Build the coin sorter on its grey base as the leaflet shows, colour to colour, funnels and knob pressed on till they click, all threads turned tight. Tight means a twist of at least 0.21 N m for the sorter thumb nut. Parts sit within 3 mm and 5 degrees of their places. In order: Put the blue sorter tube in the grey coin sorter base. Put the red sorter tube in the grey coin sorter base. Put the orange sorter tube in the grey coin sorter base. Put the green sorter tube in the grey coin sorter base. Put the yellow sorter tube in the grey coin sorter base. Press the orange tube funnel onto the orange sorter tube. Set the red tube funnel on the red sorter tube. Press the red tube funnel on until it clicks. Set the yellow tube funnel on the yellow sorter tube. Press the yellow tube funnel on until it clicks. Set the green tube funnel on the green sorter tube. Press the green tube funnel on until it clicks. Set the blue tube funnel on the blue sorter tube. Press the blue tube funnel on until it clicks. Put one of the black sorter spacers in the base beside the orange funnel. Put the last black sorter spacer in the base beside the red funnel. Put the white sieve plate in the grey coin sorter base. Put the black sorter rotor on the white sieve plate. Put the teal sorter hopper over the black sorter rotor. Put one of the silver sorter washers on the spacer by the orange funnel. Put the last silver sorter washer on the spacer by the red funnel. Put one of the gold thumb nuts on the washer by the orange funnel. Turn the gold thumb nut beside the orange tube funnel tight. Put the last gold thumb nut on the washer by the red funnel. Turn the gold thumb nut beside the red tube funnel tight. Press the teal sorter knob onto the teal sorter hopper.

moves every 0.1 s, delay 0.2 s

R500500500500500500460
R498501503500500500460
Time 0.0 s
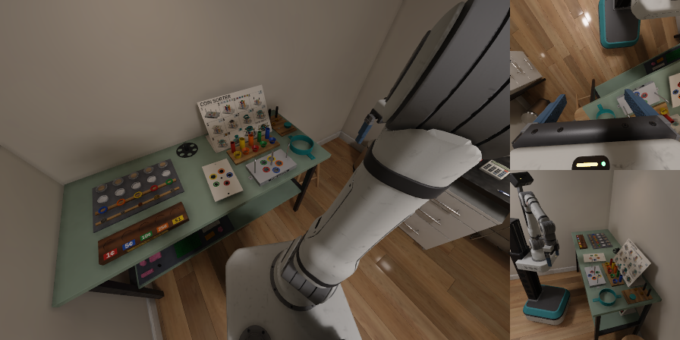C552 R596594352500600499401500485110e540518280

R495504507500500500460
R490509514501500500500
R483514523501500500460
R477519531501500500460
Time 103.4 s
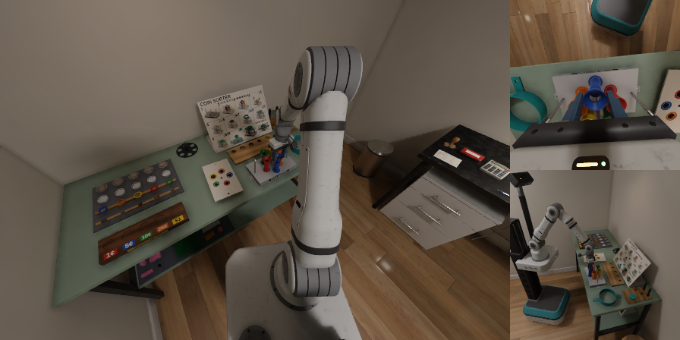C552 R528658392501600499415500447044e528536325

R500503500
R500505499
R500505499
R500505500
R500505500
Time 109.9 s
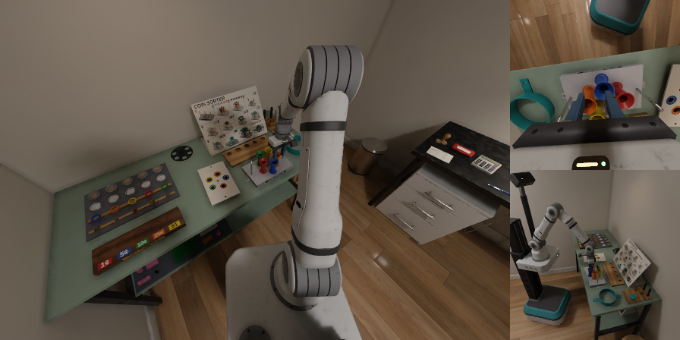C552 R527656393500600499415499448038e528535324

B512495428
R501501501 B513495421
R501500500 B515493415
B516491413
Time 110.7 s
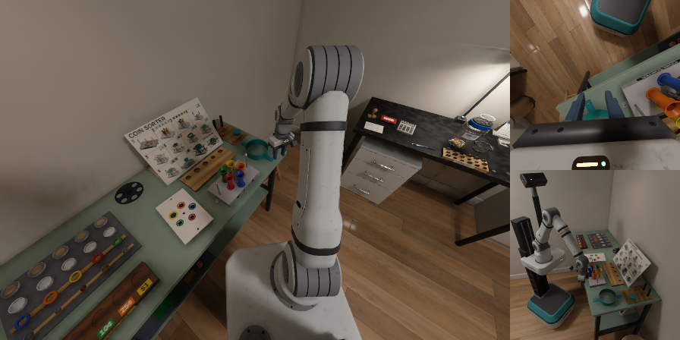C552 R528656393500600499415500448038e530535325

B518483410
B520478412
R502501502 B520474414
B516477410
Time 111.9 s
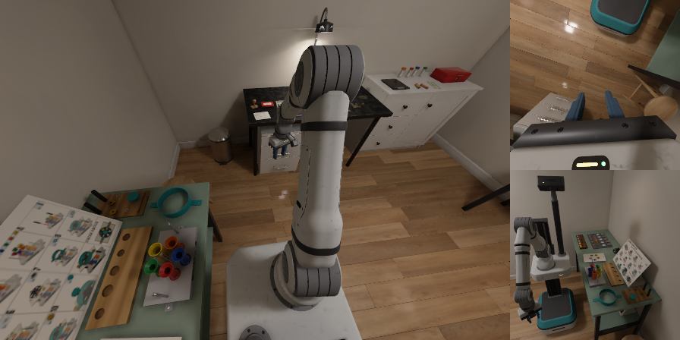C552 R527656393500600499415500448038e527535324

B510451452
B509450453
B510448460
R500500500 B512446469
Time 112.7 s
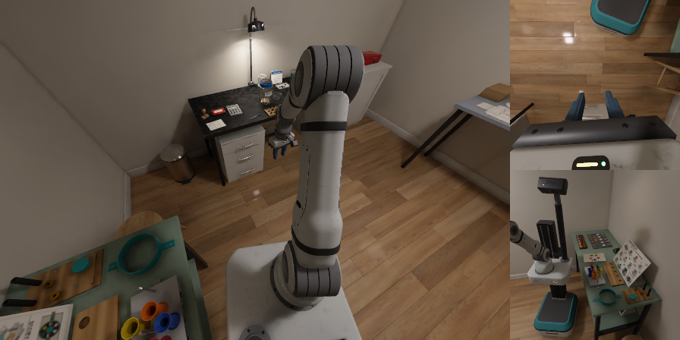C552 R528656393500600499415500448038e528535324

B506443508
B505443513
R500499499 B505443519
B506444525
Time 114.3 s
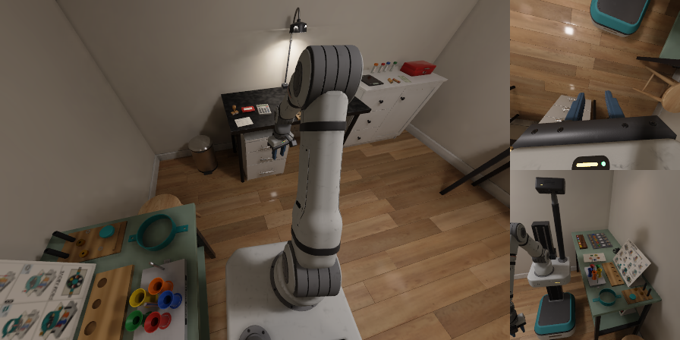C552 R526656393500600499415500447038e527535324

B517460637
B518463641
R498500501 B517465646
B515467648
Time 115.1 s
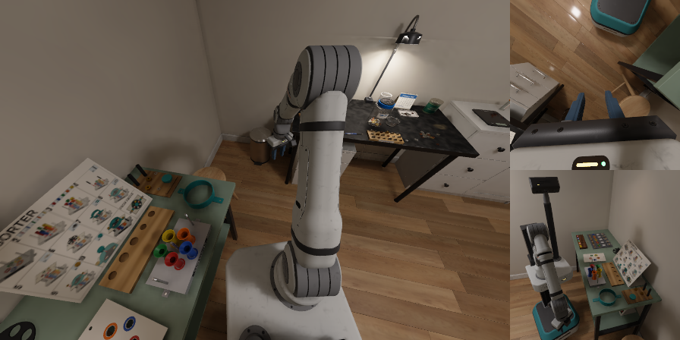C552 R526656393500600500415500447038e527535325

B512487646
B512490642
B512492643
B515497637
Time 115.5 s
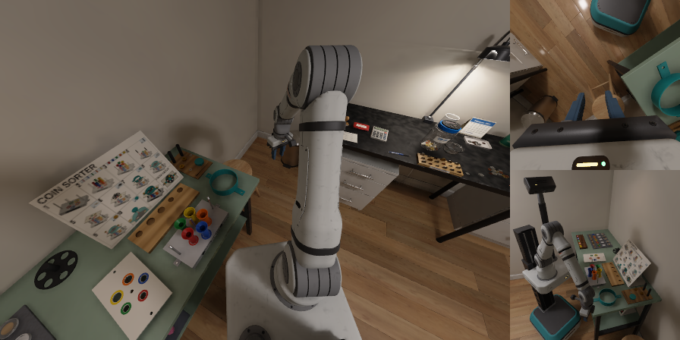C552 R526656393500600499415500447038e526535324

B516501630
B514500626
B514504618
B516510600
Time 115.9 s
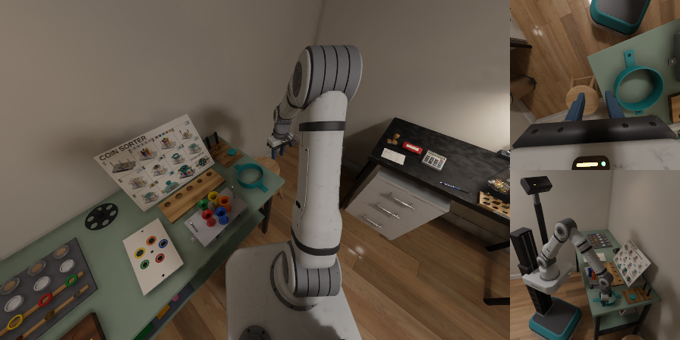C552 R526656393500600499415500447038e528535323

B514508594
R504499498 B512509588
B513515568
B511515556
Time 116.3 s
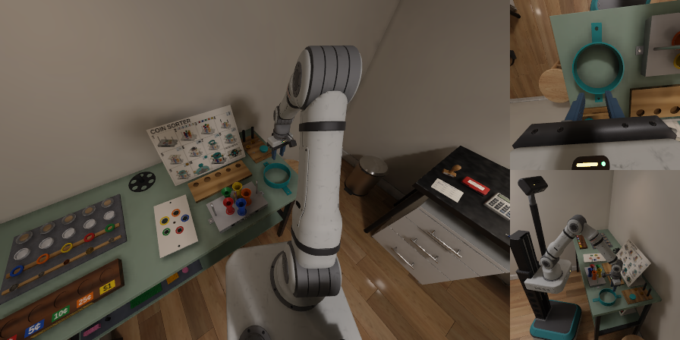C552 R526657393500600499415500447038e528535324

R502500500 B507515551
R504497498 B506518538
R499501501500501500500 B504520530
B503520532
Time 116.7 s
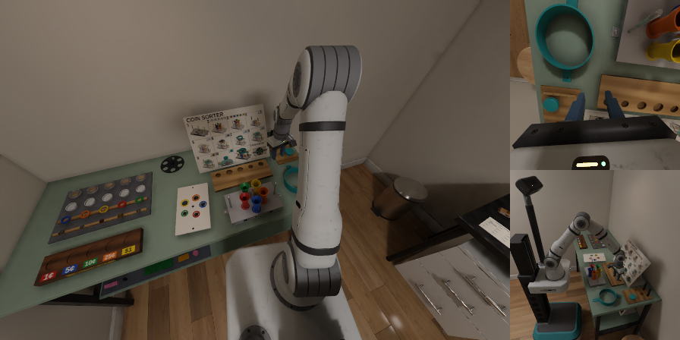C552 R526656394500600500415500447038e526535325

B502522527
B500523521
B499523518
B498524514
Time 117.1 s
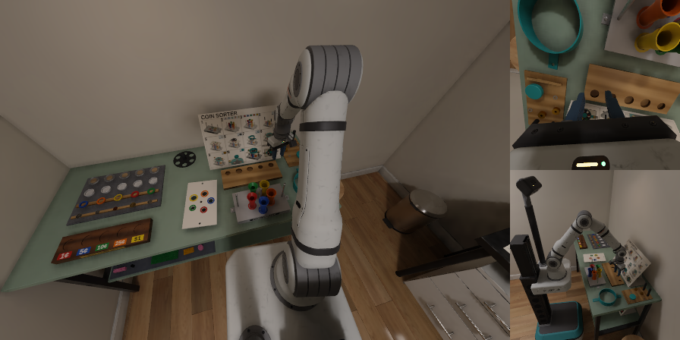C552 R526656393500600499415500448038e527535324

hold
R501500500
hold
hold
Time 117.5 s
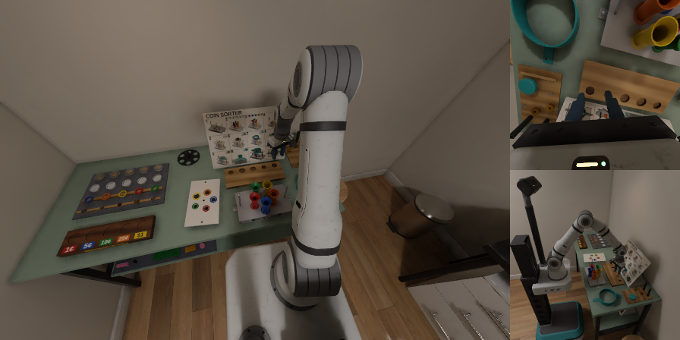C552 R526656393500600499415500448038e528535324

hold
R503500504500500500491 B500500500
R506500509500501500500
R511502519501502500500
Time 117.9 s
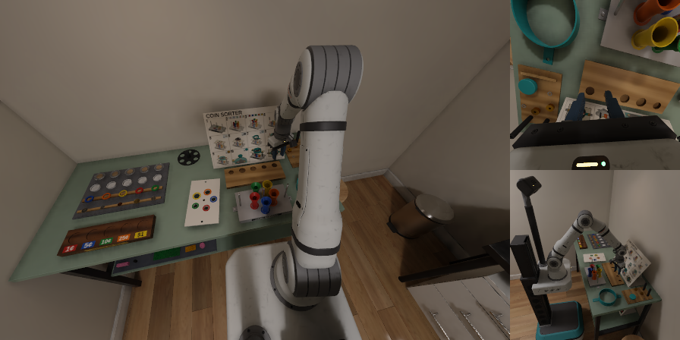C552 R527656393500600500415500448038e528535325

R518502526501504501500
R523502534501506501500
R526504541502506501500
R527504544502506501500
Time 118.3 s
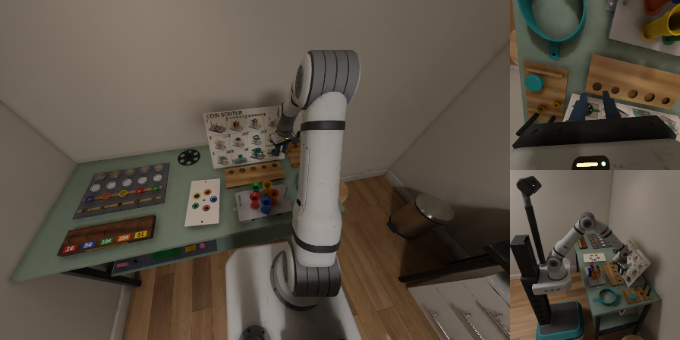C552 R533657403499600501413499451029e531541331

R528503544502507501500
R528503544503507500500
R527503544503507500500
R527503544503507500500
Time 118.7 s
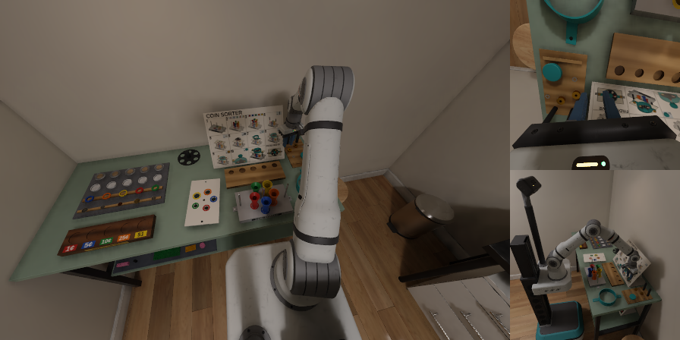C552 R543658419498600503409499459029e536549339

R528503544503506501500
R527503542503506501500
R525503539502506500500
R521502533502505500500
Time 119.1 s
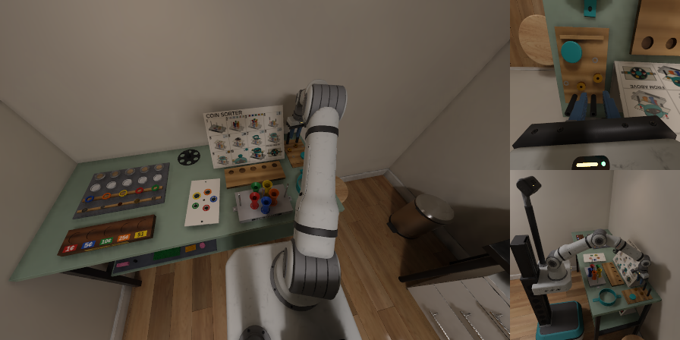C552 R556660440498600507405500469029e544568352

R516502527502504500500
R511500518
R507500511
hold
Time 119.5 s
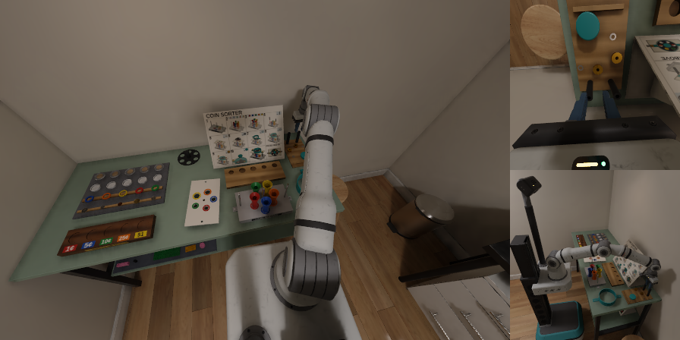C552 R564661452498600509403500476029e547582358

R501500501
hold
hold
hold
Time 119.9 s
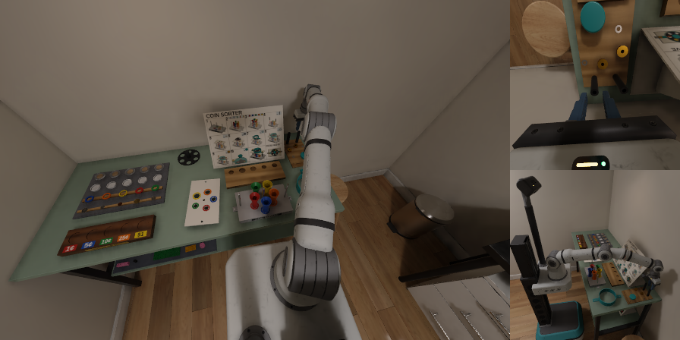C552 R566661455498600509403500476029e548587359

R500503501
R500507502
R500514503
R500519503
R500520502
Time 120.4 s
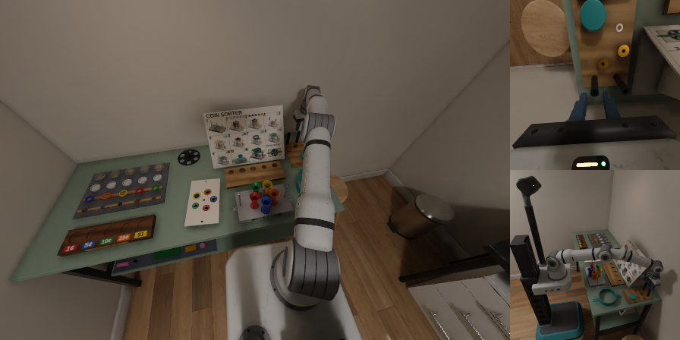C552 R566664455498600509403500476029e548590360

R500515501501501500500
R500511499
R500507499500500500500
hold
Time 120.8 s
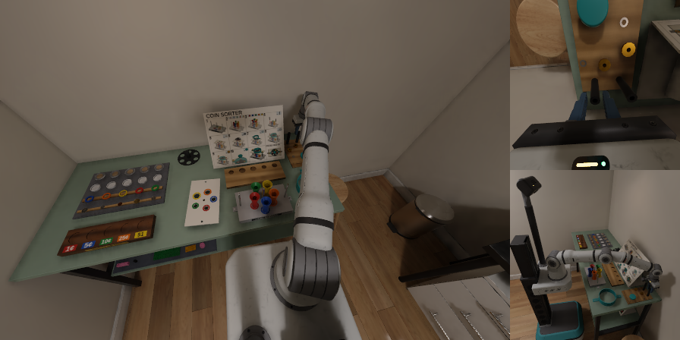C552 R566671456498600510403500477029e548594361

hold
hold
hold
hold
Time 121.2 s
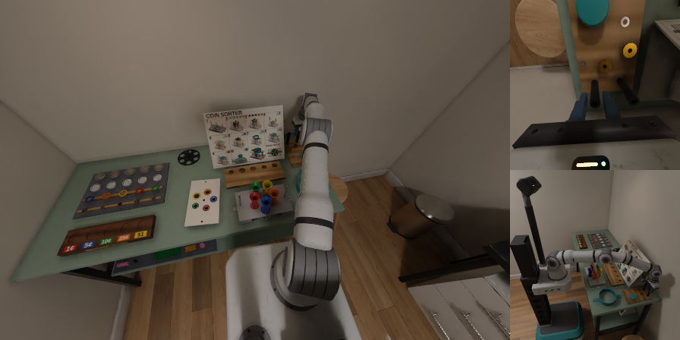C552 R566672456498600509403500477029e548594361

R500500500500500500483
hold
hold
hold
hold
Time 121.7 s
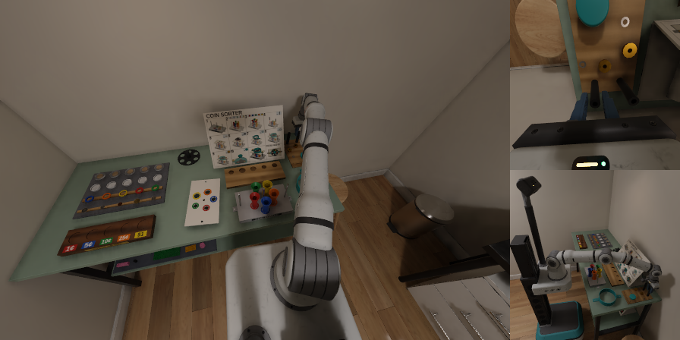C552 R566672456498600509403500477018e548594361

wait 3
R500494500
R500488500
R500480498
R499476494
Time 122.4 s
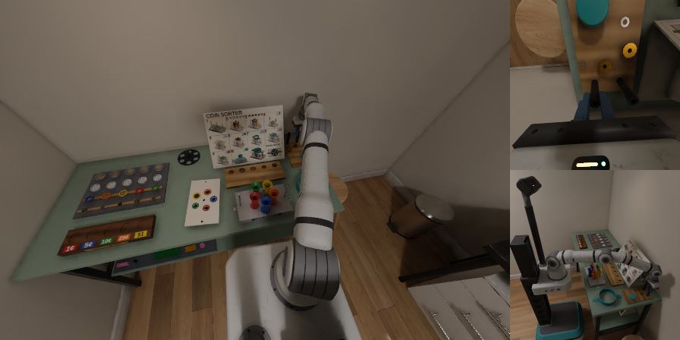C552 R566671456498600509403500477017e548593361

R495472481
R490470467
R486472455
R485479449
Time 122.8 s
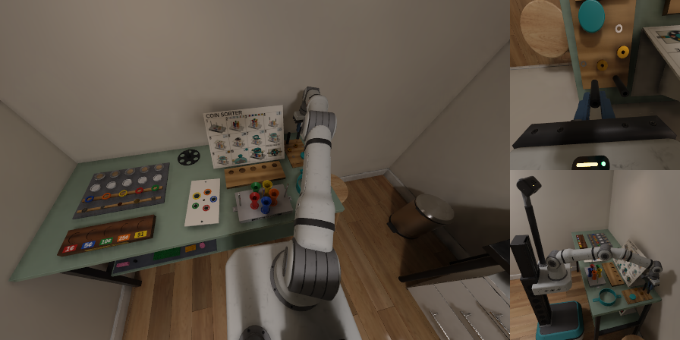C552 R564660450498600510403500477017e546575354

R485484446
R484485445499501500500
R484485445
R484485446
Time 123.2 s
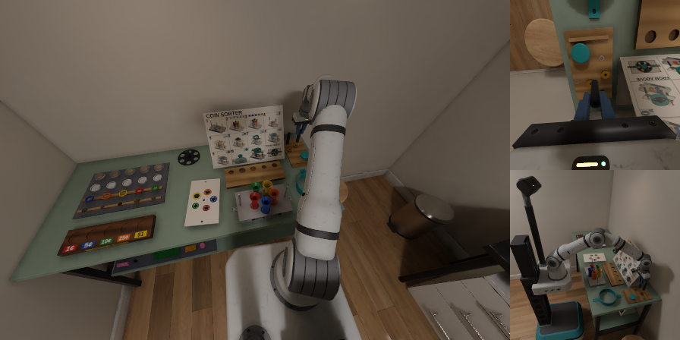C552 R558651429498599510403501477017e542550339

R484485447
R484485446
R484484446
R484484446
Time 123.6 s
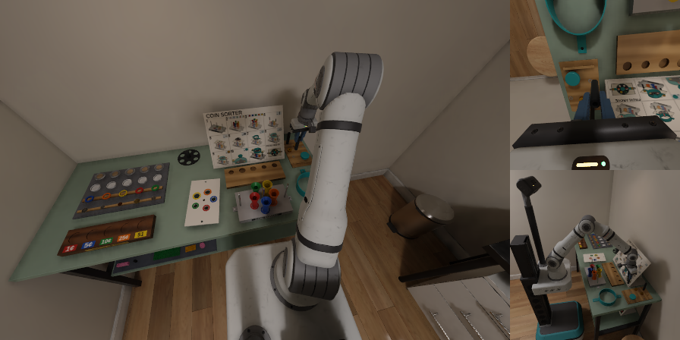C552 R552646409498599510403501478017e539537326

R484485447
R484485447
R484484447499501501500
R485485446
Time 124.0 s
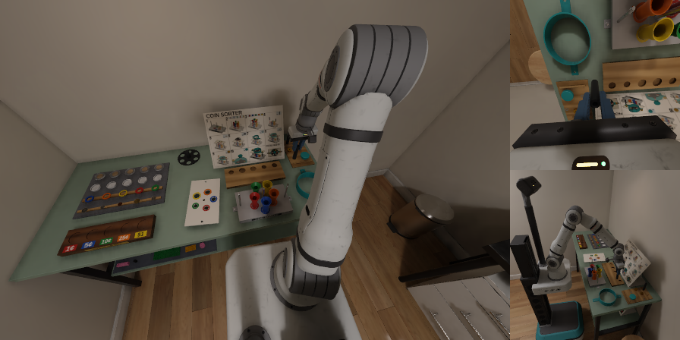C552 R544638384498599510403501478017e534523301

R485487447
R485490450499500500500
R487499458
R491508469
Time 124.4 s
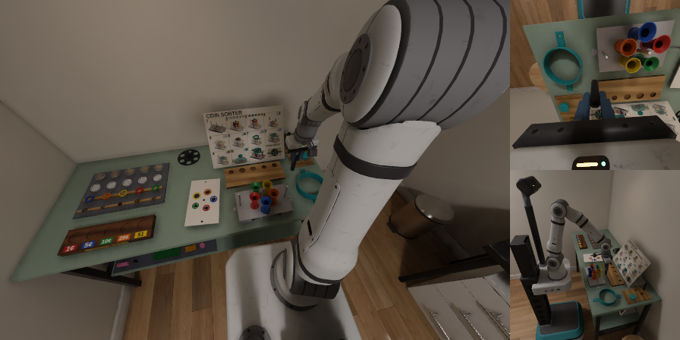C552 R538633364498599510402500478017e531518284

R495512484
R498510494
R500506499
R500503500
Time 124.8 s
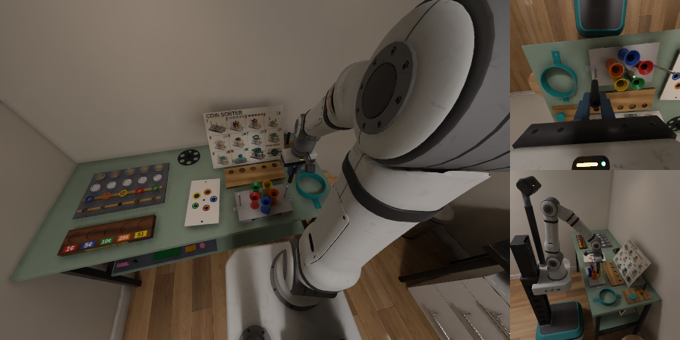C552 R534635350498600510402500478017e530516274

hold
hold
hold
hold
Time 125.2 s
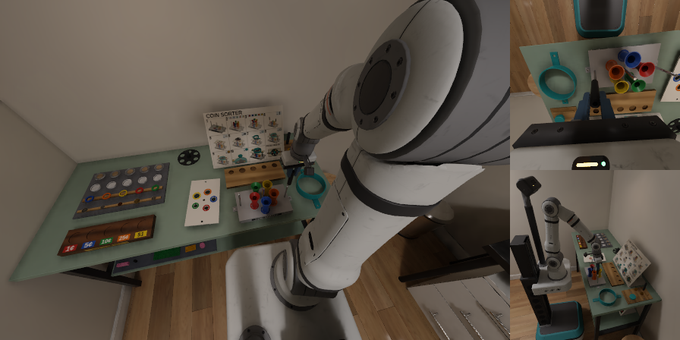C552 R534636349498600509402500478017e530516274

hold
R500500501
R499502503
R498503504500501500500
R498504504
R499504502
R500504501
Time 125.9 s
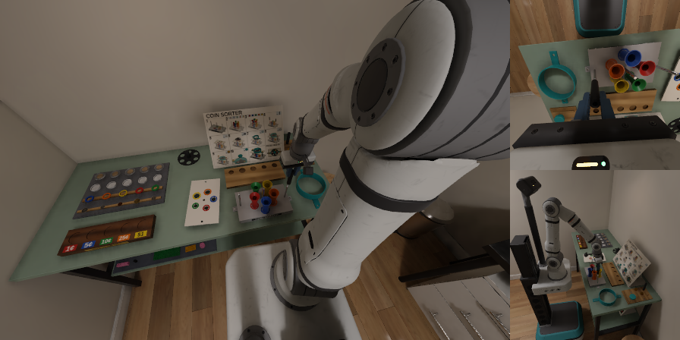C552 R534637350498600509402500479017e530516276

R500504500
R500505500
R500505500
R500505500
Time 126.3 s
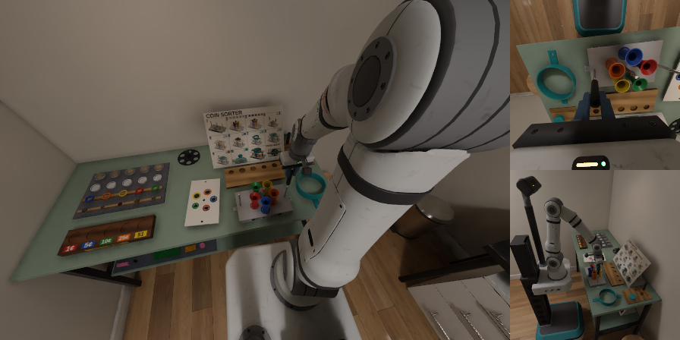C552 R533639351498600509402500479017e530517278

R500505500
R500505500
R500505500
R500505500
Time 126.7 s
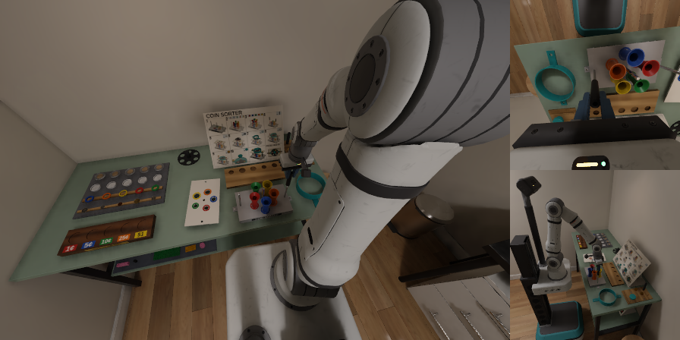C552 R533642351498600509402500479017e530517280

R500505500
R500505500
R500505500
R500500500
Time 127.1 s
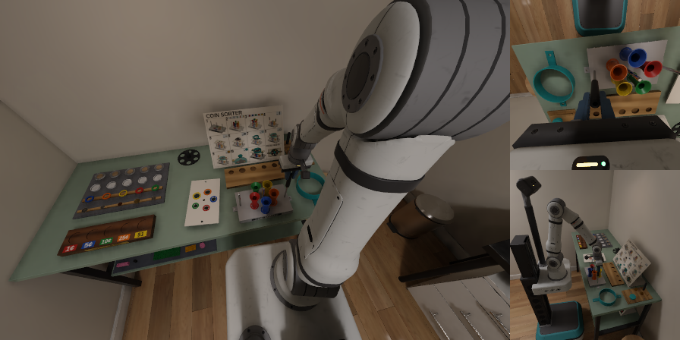C552 R533644351498600510402500479017e530517282

hold
hold
hold
hold
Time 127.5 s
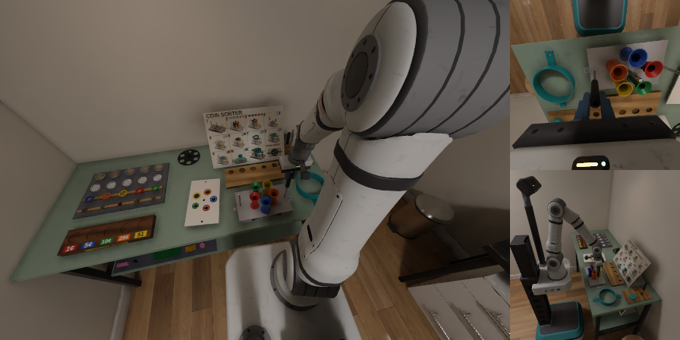C552 R533644351498600510402500479017e530517282

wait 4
R500501500
R499501500
hold
R499501499
hold
R500502498
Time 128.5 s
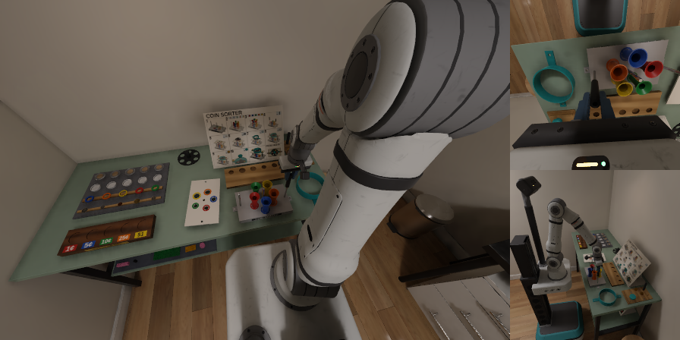C552 R533644351498600510402500479017e530517283

R501502498500500500500
R501502499
hold
R501500501
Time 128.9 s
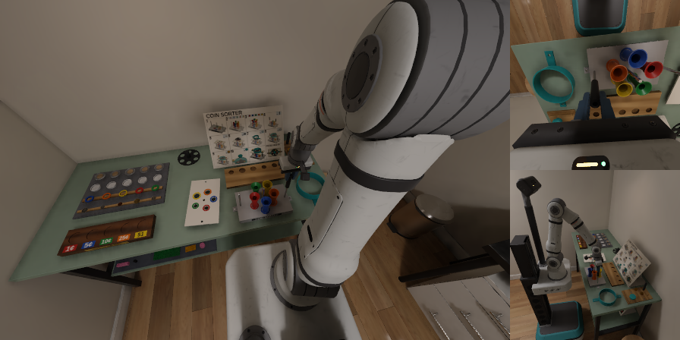C552 R533645351498599510402500479017e530517282

R501500501
R500500501
R499501501
R499502500
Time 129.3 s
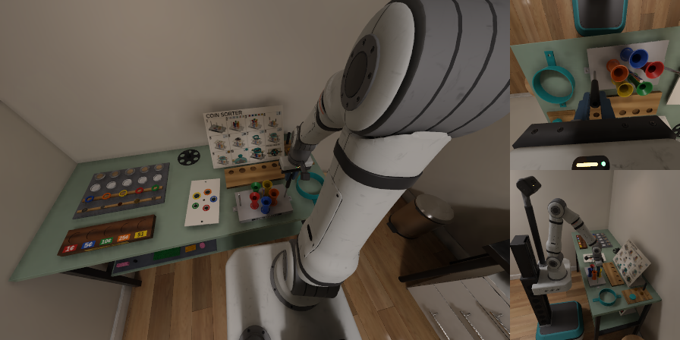C552 R534645351498600510402500479017e530517283

hold
hold
R500500499
R500503500
R500507500
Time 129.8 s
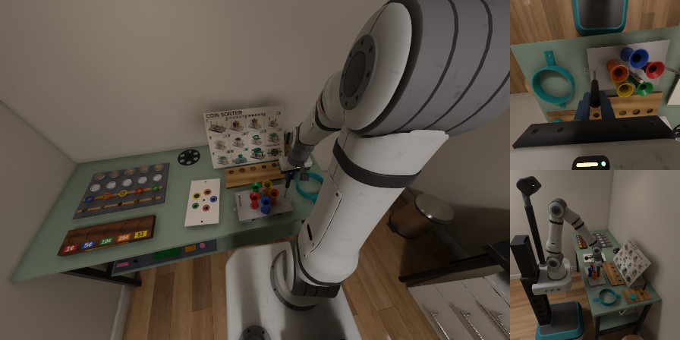C552 R533645351498599510402500479017e530517283

R500514500
R500520500
R500526500
R500529500
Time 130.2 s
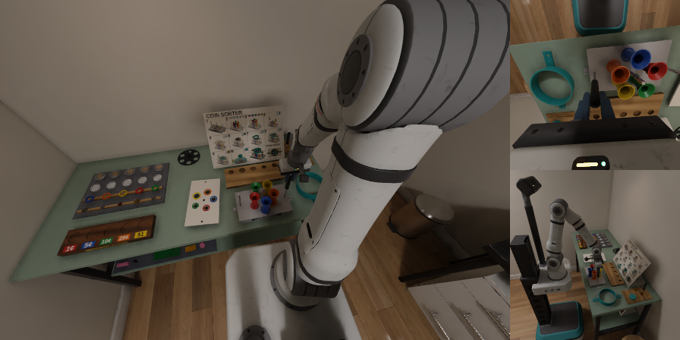C552 R533649351498600510402500479017e530518286

R500528500
R500524500
R500518500
R500513500
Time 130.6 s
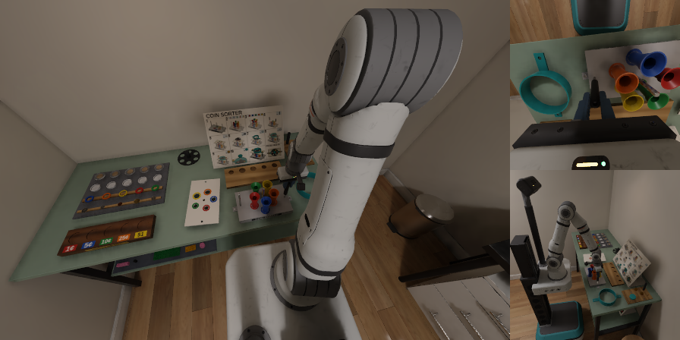C552 R533660351498600510402500479017e531521298

R500508500
R500505500
hold
hold
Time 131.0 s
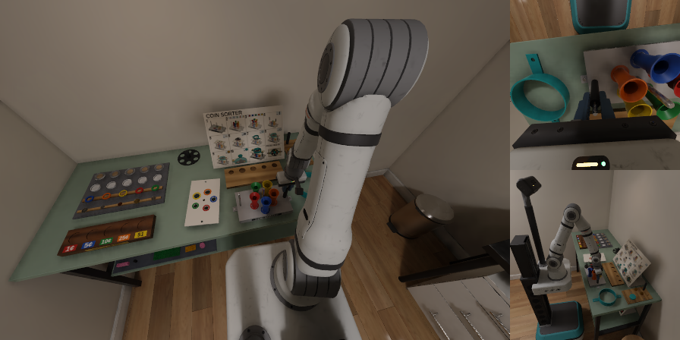C552 R533667351498599510402500479017e531524306

R500501500500500500511
hold
hold
hold
R500499500
